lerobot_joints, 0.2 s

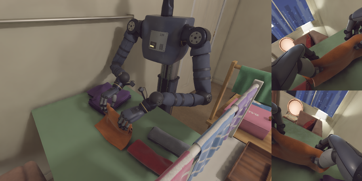R joints 19 22 -55 111 -20 -69 76, 518 -41 909, 37 18 -91, 92 -15 35, 14, tips 16 32 125, 21 61 126, 4 60 125, -12 56 122, -28 57 109. L joints 9 24 -26 107 22 -44 20, 542 97 906, 26 -33 -91, -91 24 -35, 9, tips 17 -30 125, 22 -55 126, 4 -53 127, -13 -48 122, -27 -49 109. Torso joints 789. Base. Camera 909 486 1441, -66 -54 -53, -65 76 3
{"right_j1.pos": 19.3, "right_j2.pos": 22.4, "right_j3.pos": -55.0, "right_j4.pos": 110.6, "right_j5.pos": -20.4, "right_j6.pos": -68.7, "right_j7.pos": 75.5, "right_grip.pos": 14, "right_thumb_x.pos": 15.9, "right_thumb_y.pos": 31.9, "right_thumb_z.pos": 124.6, "right_index_x.pos": 20.6, "right_index_y.pos": 61.0, "right_index_z.pos": 125.5, "right_middle_x.pos": 3.7, "right_middle_y.pos": 60.5, "right_middle_z.pos": 125.0, "right_ring_x.pos": -12.4, "right_ring_y.pos": 55.6, "right_ring_z.pos": 122.2, "right_little_x.pos": -27.5, "right_little_y.pos": 56.9, "right_little_z.pos": 109.2, "left_j1.pos": 8.9, "left_j2.pos": 24.0, "left_j3.pos": -26.4, "left_j4.pos": 107.1, "left_j5.pos": 22.0, "left_j6.pos": -44.1, "left_j7.pos": 20.3, "left_grip.pos": 9, "left_thumb_x.pos": 16.8, "left_thumb_y.pos": -30.4, "left_thumb_z.pos": 125.5, "left_index_x.pos": 21.6, "left_index_y.pos": -55.3, "left_index_z.pos": 126.4, "left_middle_x.pos": 4.0, "left_middle_y.pos": -53.4, "left_middle_z.pos": 127.3, "left_ring_x.pos": -12.7, "left_ring_y.pos": -48.1, "left_ring_z.pos": 122.1, "left_little_x.pos": -27.1, "left_little_y.pos": -49.2, "left_little_z.pos": 108.8, "t1.pos": 788.8, "forward.pos": 0.0, "left.pos": 0.0, "turn_left.pos": 0.0}

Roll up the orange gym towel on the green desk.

{"right_j1.pos": 19.1, "right_j2.pos": 22.3, "right_j3.pos": -55.2, "right_j4.pos": 112.3, "right_j5.pos": -15.4, "right_j6.pos": -72.5, "right_j7.pos": 74.4, "right_grip.pos": 0, "right_thumb_x.pos": 15.7, "right_thumb_y.pos": 42.3, "right_thumb_z.pos": 122.1, "right_index_x.pos": 20.4, "right_index_y.pos": 55.8, "right_index_z.pos": 124.1, "right_middle_x.pos": 4.2, "right_middle_y.pos": 58.4, "right_middle_z.pos": 124.7, "right_ring_x.pos": -12.2, "right_ring_y.pos": 54.5, "right_ring_z.pos": 121.9, "right_little_x.pos": -27.5, "right_little_y.pos": 56.9, "right_little_z.pos": 109.2, "left_j1.pos": 7.6, "left_j2.pos": 23.9, "left_j3.pos": -26.0, "left_j4.pos": 109.9, "left_j5.pos": 20.6, "left_j6.pos": -51.1, "left_j7.pos": 22.8, "left_grip.pos": 0, "left_thumb_x.pos": 16.9, "left_thumb_y.pos": -54.0, "left_thumb_z.pos": 117.6, "left_index_x.pos": 20.1, "left_index_y.pos": -42.7, "left_index_z.pos": 121.2, "left_middle_x.pos": 4.0, "left_middle_y.pos": -44.1, "left_middle_z.pos": 123.2, "left_ring_x.pos": -12.2, "left_ring_y.pos": -46.9, "left_ring_z.pos": 121.6, "left_little_x.pos": -27.1, "left_little_y.pos": -49.6, "left_little_z.pos": 108.7, "t1.pos": 789.1, "forward.pos": 0.0, "left.pos": 0.0, "turn_left.pos": 0.0}
